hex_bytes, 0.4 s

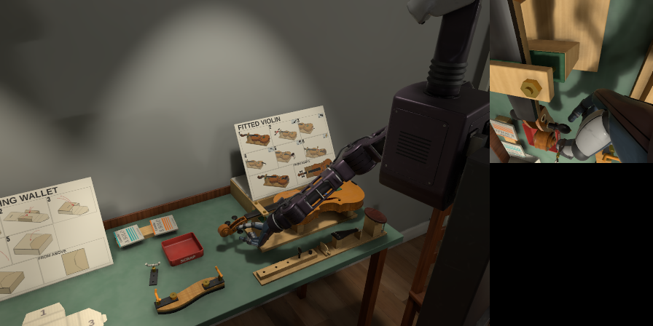R -19 824 1002, -98 7 18, 6 99 -8, 17, tips 12 19 105, 13 61 105, 6 37 57, -8 34 51, -18 33 46. Base. Camera 903, -1 49 87, 100 1 0

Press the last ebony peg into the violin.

7EC7EF7A7800800800CC08008008008027F38048008018217FF80482180180280C800800800
